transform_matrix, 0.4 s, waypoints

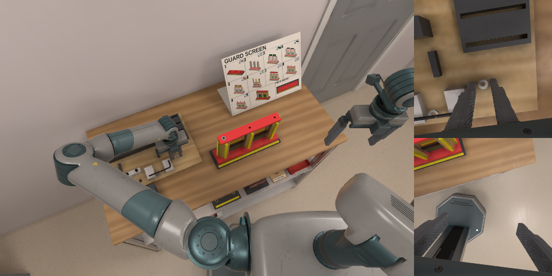R 380 -203 379, 0 0 -100, 0 -100 0, 128. L 487 406 27, 0 0 -100, 41 -91 0, 28. Base. Camera 24 229 1084, 46 3 -89, 1 -100 -3
right matrix: 1.000 -0.003 -0.004 0.380 -0.003 -1.000 0.001 -0.203 -0.004 -0.001 -1.000 0.379; gripper: 0.128
left matrix: 0.914 0.407 -0.002 0.487 0.407 -0.914 -0.003 0.406 -0.003 0.002 -1.000 0.027; gripper: 0.028
base: 0.000 0.000 0.000

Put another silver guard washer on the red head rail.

left matrix: 0.914 0.407 0.002 0.487 0.407 -0.914 -0.004 0.406 0.001 0.004 -1.000 0.021
